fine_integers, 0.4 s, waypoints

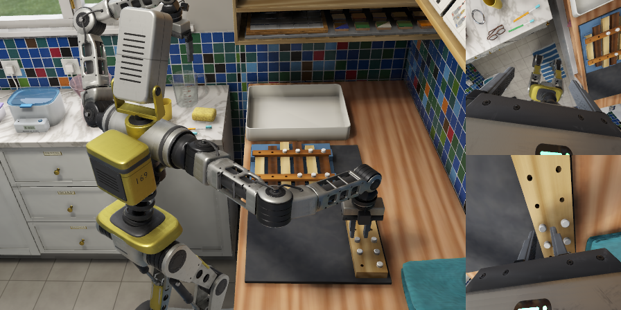R 248 -630 73, 0 0 -100, 57 -82 0, 28. L 322 111 427, 0 0 -100, 0 -100 0, 110. Base. Camera -727 -1005 1132, 61 52 -60, 62 -78 -6
24843,-63002,7329,29985,9349,15,2803,32246,11133,42707,31414,-3,-14,11000,0,0,0

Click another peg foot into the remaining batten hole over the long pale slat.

24904,-62717,5199,29979,9347,-20,2803,32238,11137,42703,31416,-4,-12,11000,-6,-2,0
